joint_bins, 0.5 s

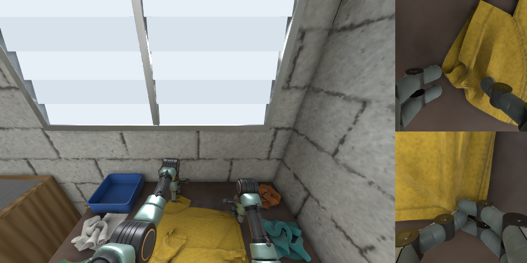R joints 20 -6 90 -4 -106 1, 530 -194 24, 6 3 -100, 100 0 6, 0, tips 0 -2 141, 12 5 145, -12 5 144. L joints 46 -11 47 -7 -92 8, 640 123 30, 2 -2 -100, -100 0 -2, 43, tips 0 30 146, 12 -30 147, -12 -29 147. Torso joints 762. Base. Head 0 28. Camera 146 0 712, 88 0 -47, 0 -100 0

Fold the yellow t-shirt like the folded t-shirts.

128 128 128 128 128 128 0 128 128 128 128 128 128 128 128 128 127 128 126 128 130 128 87 128 128 128 128 128 128 128 128 128 128 128 128 128 128 128
